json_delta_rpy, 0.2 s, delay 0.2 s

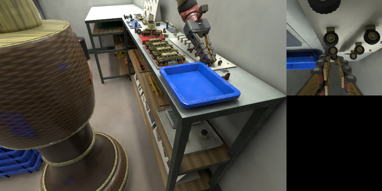R 661 -58 816, -1 -85 -53, 100 -1 0, 15. Base. Camera 303 -500 1052, 16 77 -62, 97 -23 -4

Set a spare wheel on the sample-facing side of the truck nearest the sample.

{"arm": {"position": {"x": -0.1, "y": 2.1, "z": 15.0}, "grip": 0.05}}
